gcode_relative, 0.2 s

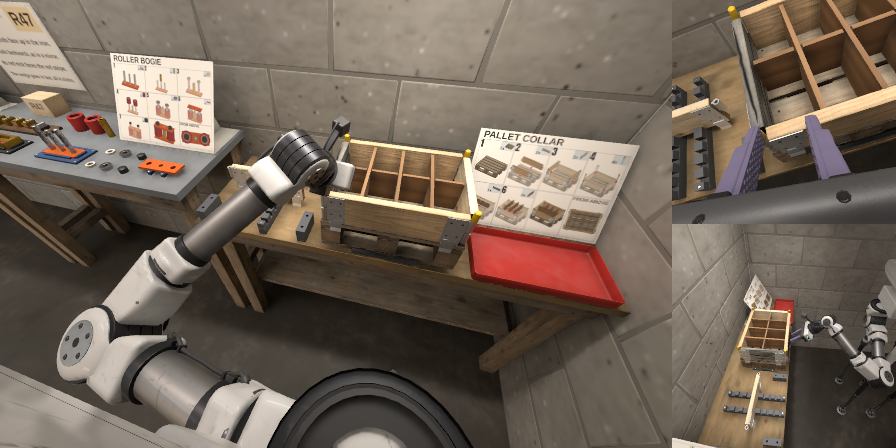R 711 164 1048, 74 -2 -67, -6 -100 -4, 40. Base. Camera 246 23 1410, 66 20 -73, 29 -96 0

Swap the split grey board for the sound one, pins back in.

G91 G1 X17.6 Y28.6 Z-5.2 A-1.2 B-3.8 C3.3 S39.8
